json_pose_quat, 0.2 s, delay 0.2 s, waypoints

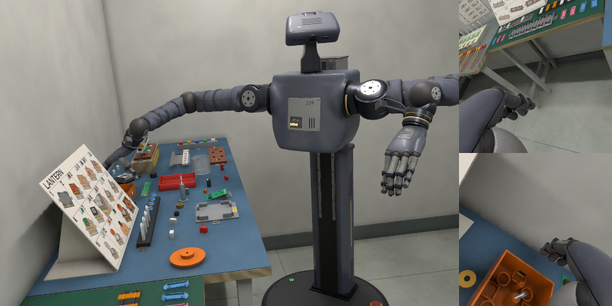R 472 -615 83, 1 0 -100, 57 -82 0, 96, tips 15 -23 117, 21 117 118, 4 117 118, -13 118 115, -29 114 95. L 420 391 194, 0 0 -100, -99 17 0, 96, tips 15 12 123, 21 -106 124, 4 -106 125, -13 -107 122, -28 -104 102. Base. Camera 1399 631 555, -77 -58 -26, -58 81 -9
{"right": {"position": [0.472, -0.615, 0.083], "rotation": [0.001, -0.954, -0.301, -0.003], "gripper": 0.096, "thumb": [0.015, -0.023, 0.117], "index": [0.021, 0.117, 0.118], "middle": [0.004, 0.117, 0.118], "ring": [-0.013, 0.118, 0.115], "little": [-0.029, 0.114, 0.095]}, "left": {"position": [0.420, 0.391, 0.194], "rotation": [0.002, -0.643, 0.766, 0.001], "gripper": 0.096, "thumb": [0.015, 0.012, 0.123], "index": [0.021, -0.106, 0.124], "middle": [0.004, -0.106, 0.125], "ring": [-0.013, -0.107, 0.122], "little": [-0.028, -0.104, 0.102]}, "base": [0.000, 0.000, 0.000]}

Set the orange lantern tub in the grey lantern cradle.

{"right": {"position": [0.479, -0.615, 0.047], "rotation": [0.000, -0.951, -0.308, -0.003], "thumb": [0.015, -0.024, 0.117], "index": [0.021, 0.117, 0.117], "ring": [-0.013, 0.119, 0.114], "little": [-0.028, 0.115, 0.094]}, "base": [0.000, 0.000, -0.001]}
